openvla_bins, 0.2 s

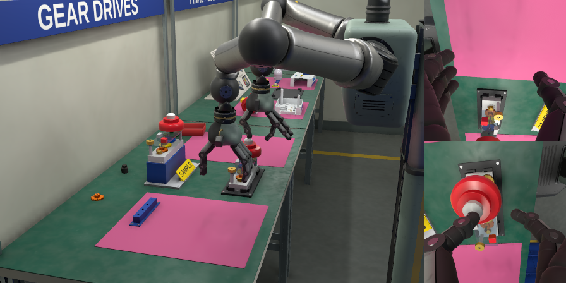R 154 -21 1613, -1 95 33, 96 11 -26, 41, tips 0 -30 144, 23 102 129, 0 29 147, -23 103 129. L 35 84 1342, 1 95 32, -96 -8 26, 105, tips 0 62 145, 23 -60 146, 0 -60 147, -23 -60 147. Base. Camera 642, -1 -95 -32

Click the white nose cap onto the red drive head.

128 113 131 128 128 128 88 128 128 128 128 128 128 128 128 128 128 128 128 127 128 128 128 128 128 211 128 128 128 128 128 128 128 128 128 128 128 128 128 128 128
